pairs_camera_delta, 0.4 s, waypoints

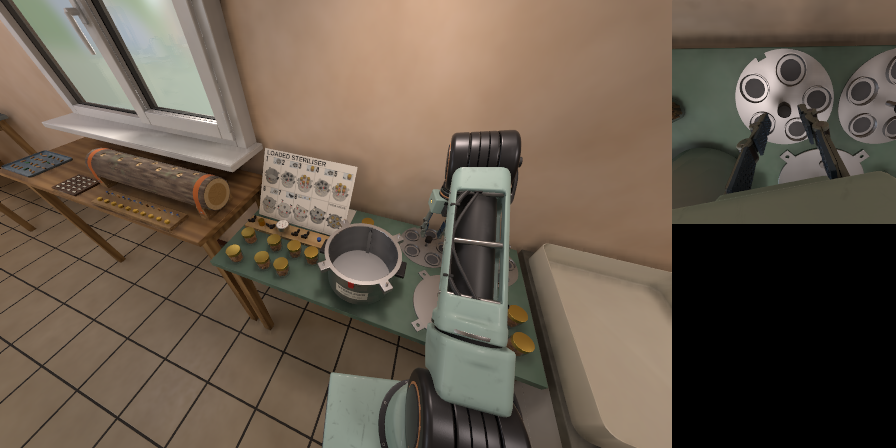R 371 32 865, -1 70 71, 99 9 -8, 50. Base. Camera 724, 0 -70 -71

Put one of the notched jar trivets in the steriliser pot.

position x=+2 y=+22 z=+24 rotation rx=-0.1 ry=+0.0 rz=+0.0 | base forward=+0 left=+0 turn_left=+0.0
